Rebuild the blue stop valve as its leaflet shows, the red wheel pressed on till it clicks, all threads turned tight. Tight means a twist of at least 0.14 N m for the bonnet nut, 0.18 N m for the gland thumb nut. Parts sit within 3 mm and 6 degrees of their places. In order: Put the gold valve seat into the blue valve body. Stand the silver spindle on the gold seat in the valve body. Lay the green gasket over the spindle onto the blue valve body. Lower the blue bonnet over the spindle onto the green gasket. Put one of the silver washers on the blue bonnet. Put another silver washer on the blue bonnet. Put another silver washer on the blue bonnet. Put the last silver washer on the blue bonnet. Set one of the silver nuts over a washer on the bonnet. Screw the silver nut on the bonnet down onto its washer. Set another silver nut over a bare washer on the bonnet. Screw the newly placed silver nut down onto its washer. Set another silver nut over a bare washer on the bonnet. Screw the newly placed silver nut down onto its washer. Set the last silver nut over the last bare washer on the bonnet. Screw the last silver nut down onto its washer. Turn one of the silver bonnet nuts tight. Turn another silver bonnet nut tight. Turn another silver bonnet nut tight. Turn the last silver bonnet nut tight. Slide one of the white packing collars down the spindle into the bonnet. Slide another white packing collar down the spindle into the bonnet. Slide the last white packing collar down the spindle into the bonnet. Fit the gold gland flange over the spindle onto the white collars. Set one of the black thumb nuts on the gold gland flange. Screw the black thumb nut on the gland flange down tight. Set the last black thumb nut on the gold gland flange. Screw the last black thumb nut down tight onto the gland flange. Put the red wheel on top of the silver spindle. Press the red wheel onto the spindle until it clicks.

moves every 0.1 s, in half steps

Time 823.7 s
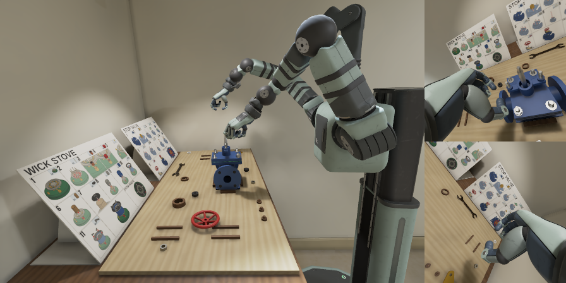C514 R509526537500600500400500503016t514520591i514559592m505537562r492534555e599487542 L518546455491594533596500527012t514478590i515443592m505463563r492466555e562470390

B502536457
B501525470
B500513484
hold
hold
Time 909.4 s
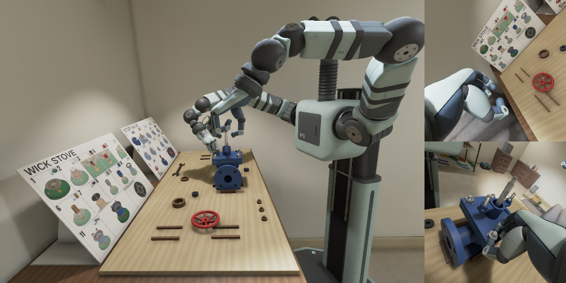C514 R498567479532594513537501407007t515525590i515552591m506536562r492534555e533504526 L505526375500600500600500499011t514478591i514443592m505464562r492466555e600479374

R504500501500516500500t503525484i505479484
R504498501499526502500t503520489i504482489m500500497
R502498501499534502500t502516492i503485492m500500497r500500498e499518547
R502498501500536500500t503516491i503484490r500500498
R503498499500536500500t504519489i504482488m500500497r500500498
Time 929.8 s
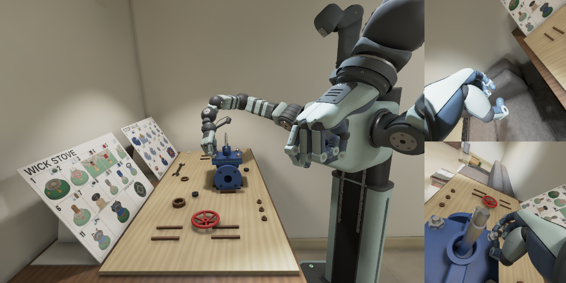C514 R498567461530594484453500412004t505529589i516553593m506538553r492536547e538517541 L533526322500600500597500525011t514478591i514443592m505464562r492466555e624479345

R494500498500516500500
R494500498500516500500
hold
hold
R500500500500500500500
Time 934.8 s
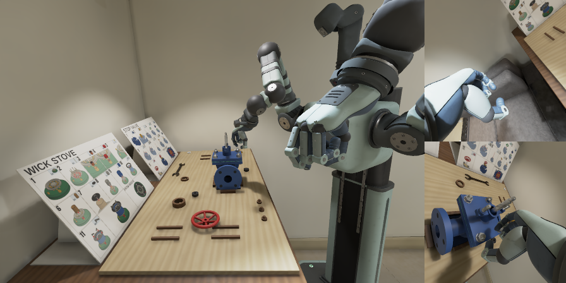C514 R522558459499600500457499590014t514520591i514558591m506536562r492534556e558468478 L533526322500600500597500525011t514478591i514443592m505464562r492466555e625479345

R504530512
R503516508498500499500
hold
hold
hold
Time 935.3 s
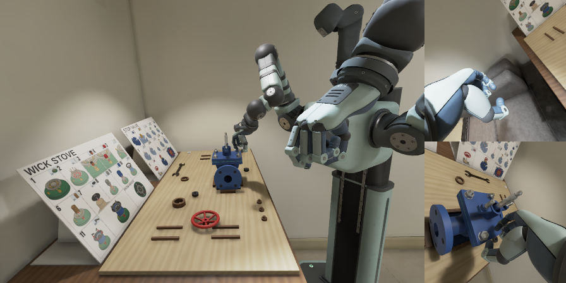C514 R523561460500600500457500590014t514520591i514558591m506536562r492534556e555469477 L533526322500600500597500525011t514478591i514443592m505464562r492466555e625479345

hold
hold
R499500504
hold
hold
hold
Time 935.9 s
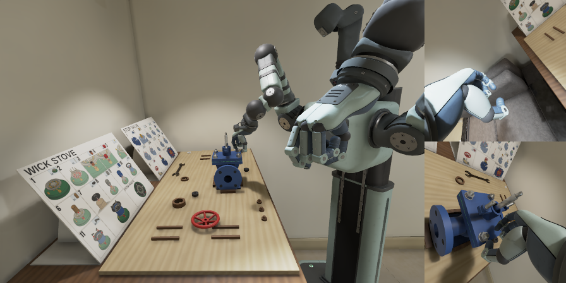C514 R522561460500600500457500590014t514520591i514558591m506536562r492534556e555469477 L533526322500600500597500525011t514478591i514443592m505464562r492466555e625479345

R499508497
R495516496
R496522499
R500522500
R501512503
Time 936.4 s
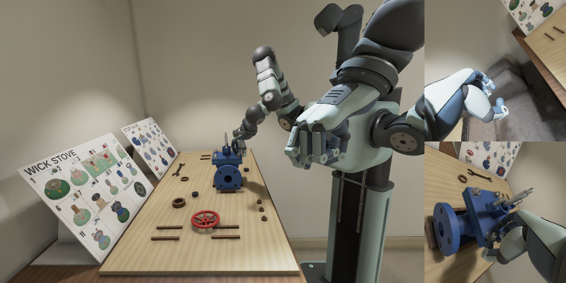C514 R521566459500600500457500591014t514520591i514558591m506536562r492534556e552471475 L533526322500600500597500525011t514478591i514443592m505464562r492466555e625479345

hold
R503500503
hold
R502500501501500498500t500502499i500498500
R500500500t500505499i500495500
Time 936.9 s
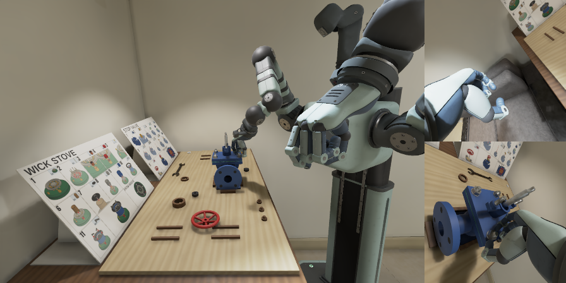C514 R522566459500600500457500590013t514521591i514557591m506536562r492534556e552471474 L533526322500600500597500525011t514478591i514443592m505464562r492466555e625479345

R499500502t500505500
R499500502500502500500i500495500
R501500503500504500500i500501500
R501500503500506500500t500498500i500499500
R502500501500508500500t501509495i502488494m500500499r500500498
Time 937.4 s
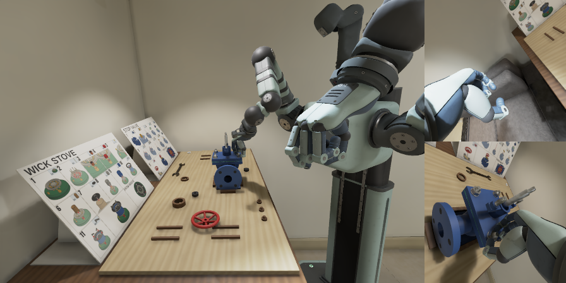C514 R521566459501600501461500592008t514524591i515554592m506536562r492534556e551472474 L533526322500600500597500525011t514478591i514443592m505464562r492466555e625479345

R502500501500512500500t503520488i505478486m500500497
R502500501500518500500t503523486i505477483r500500497
R502498501499526502500m500500497
R500498500499532502500t505524485i505478483m500500497r500500498e498506484
R500498500500536500500t506526482i506476480r500500498e503504477
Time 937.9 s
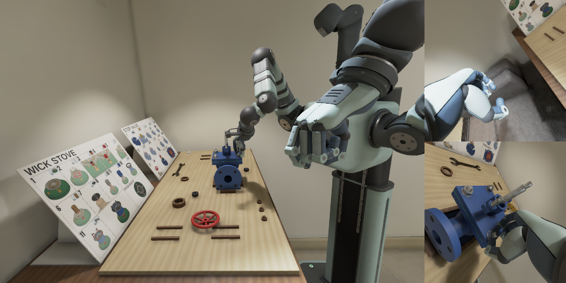C514 R521566459500600500483500598005t513527590i516552591m506536558r492534552e550473472 L533526322500600500597500525011t514478591i514443592m505464562r492466555e625479345

R500500500500538500500t506526480i506475478m500500497r500500498
R502500501500538500500t507529477i507472475r500500498
R501500503500536500500m500500497r500500498
R501500503500536500500
R501500503502538501500r500501498e497508486
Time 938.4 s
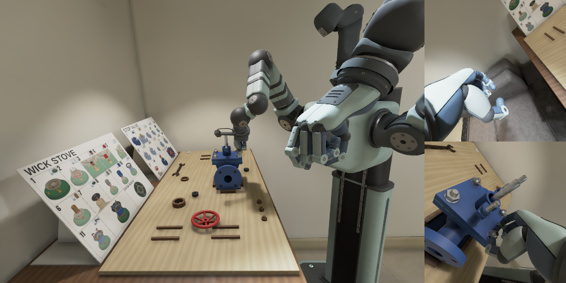C514 R521566458501600500518500598004t513528590i515553592m506536554r492534549e547475470 L533526322500600500597500525011t514478591i514443592m505464562r492466555e625479345

R501500503502538501500m500501499
R501500503500536500500
R503500503500536500500
R503500503500538500500t507527477m500501499r500501499
R504500501500538500500e485510505
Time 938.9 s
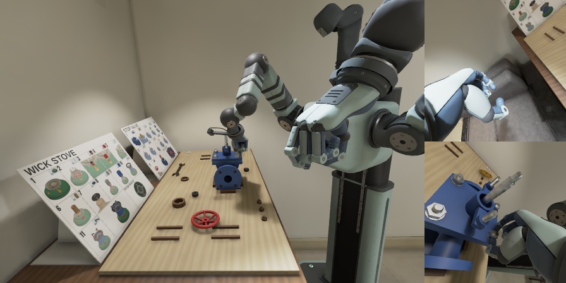C514 R521566458501600500551500586005t512528590i515553592m506538553r492536548e544478470 L533526322500600500597500525011t514478591i514443592m505464562r492466555e625479345

R504500501500538500500e492506503
R504500501500536500500
R504500501500536500500
R504498500500538500500
R504498500500538500500
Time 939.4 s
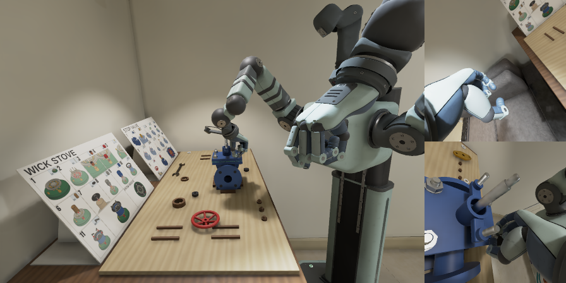C514 R521567458501600500577499563004t510529590i516553592m506538553r492536547e540480474 L533526322500600500597500525011t514478591i514443592m505464562r492466555e625479345

R504498500499538502500
R505498498499534502500
R505498498500522500500t510527476
hold
hold
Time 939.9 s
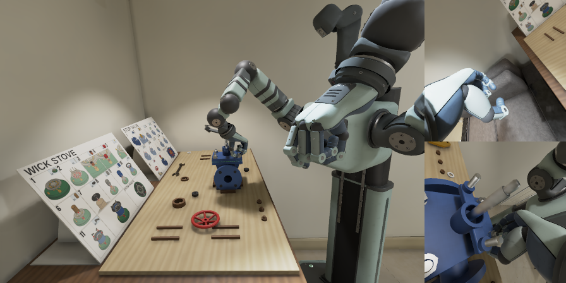C514 R521567458501600501589499546004t511529590i516553592m506538553r492536547e536483481 L533526322500600500597500525011t514478591i514443592m505464562r492466555e625479345

R505498498499512502500
R505498498499522502500
R504498500500526500500
R503498499500526500500
R503498497499528502500
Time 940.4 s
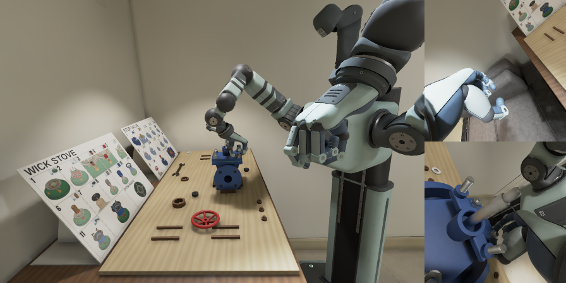C514 R521567458501600501596499528004t510529591i516553592m506538553r492536547e532485488 L533526322500600500597500525011t514478591i514443592m505464562r492466555e625479345

R503498497499526502500
R503498497500516500500
Rt511528475i507471475
hold
R505498498499502502500
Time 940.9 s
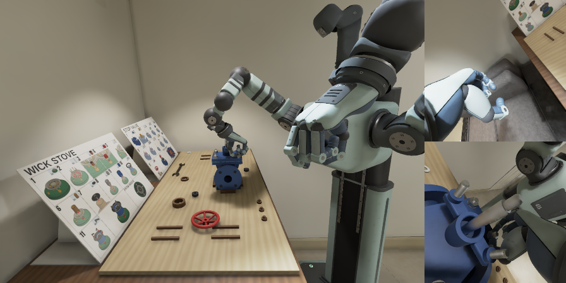C514 R521567458501600501598499519004t511529591i516553592m506538553r492536547e531487492 L533526322500600500597500525011t514478591i514443592m505464562r492466555e625479345

hold
hold
hold
R504498500500486500500t509523483i505476483
R504498500500472500500t503509496i501490496
